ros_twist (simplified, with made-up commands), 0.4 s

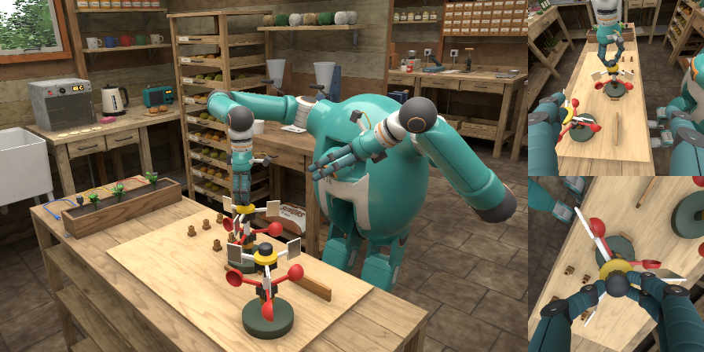R 465 -115 233, 2 2 -100, 83 55 2, 23, tips 0 -20 145, 12 20 147, -12 19 147. L 428 171 384, 7 -78 -62, -99 0 -11, 126, tips 0 75 145, 12 -74 147, -12 -74 147. Base. Camera 1181 685 715, -66 -66 -36, -70 72 -3

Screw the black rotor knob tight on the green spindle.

right_twist: {linear: {x: -0.001, y: 0.003, z: -0.001}, angular: {x: 0.03, y: 0.04, z: -2.12}}
right_gripper: {position: 0.008}
right_thumb: {thumb_x: 0.000, thumb_y: 0.000, thumb_z: 0.000}
right_index: {index_x: 0.000, index_y: 0.000, index_z: 0.000}
right_middle: {middle_x: 0.000, middle_y: 0.000, middle_z: 0.000}
left_twist: {linear: {x: 0.000, y: 0.000, z: 0.000}, angular: {x: 0.00, y: 0.00, z: 0.00}}
left_gripper: {position: 0.126}
left_thumb: {thumb_x: 0.000, thumb_y: 0.000, thumb_z: 0.000}
left_index: {index_x: 0.000, index_y: 0.000, index_z: 0.000}
left_middle: {middle_x: 0.000, middle_y: 0.000, middle_z: 0.000}
cmd_vel: {linear: {x: 0.000, y: 0.000}, angular: {z: 0.000}}
